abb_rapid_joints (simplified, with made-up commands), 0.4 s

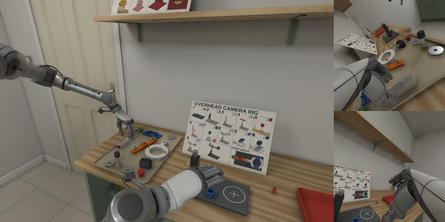R joints 32 16 -49 84 -26 -21 84, 708 78 224, 46 59 -66, 75 14 64, 104, tips 9 -10 133, 25 112 135, 6 113 135, -11 113 131. L joints -32 67 6 102 90 -36 -38, 342 624 63, 0 0 -100, -93 38 0, 40, tips 14 -23 134, 25 -79 135, 7 -79 136, -11 -43 71. Torso joints 860. Base. Camera 640 -343 624, -5 92 -38, 100 5 -1
T_ROB_R: MoveAbsJ [31.6,16.4,-48.6,84.3,-26.4,-20.8,84.5], v10, fine, tool0;
T_ROB_R: g_MoveTo 103.7;
T_ROB_R: Set_thumb [8.8,-10.0,133.1];
T_ROB_R: Set_index [24.9,112.3,134.9];
T_ROB_R: Set_middle [6.5,112.8,135.3];
T_ROB_R: Set_ring [-11.4,113.2,131.3];
T_ROB_L: MoveAbsJ [-32.5,66.8,5.8,101.8,89.6,-36.4,-38.2], v10, fine, tool0;
T_ROB_L: g_MoveTo 40.1;
T_ROB_L: Set_thumb [14.0,-22.6,134.3];
T_ROB_L: Set_index [25.4,-79.1,135.0];
T_ROB_L: Set_middle [7.0,-78.7,135.8];
T_ROB_L: Set_ring [-10.8,-43.4,71.0];
Set_torso [859.9];
Set_base [0.0,0.0,0.0];

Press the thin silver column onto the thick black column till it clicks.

T_ROB_R: Set_thumb [8.8,-9.9,133.1];
T_ROB_R: Set_index [24.9,112.2,134.9];
T_ROB_R: Set_middle [6.5,112.7,135.4];
T_ROB_R: Set_ring [-11.4,113.0,131.4];
T_ROB_L: MoveAbsJ [-29.0,63.8,2.3,97.6,89.0,-36.1,-41.5], v100, fine, tool0;
T_ROB_L: Set_thumb [14.2,-22.6,134.4];
T_ROB_L: Set_index [25.4,-78.5,135.4];
T_ROB_L: Set_ring [-10.8,-43.1,71.2];
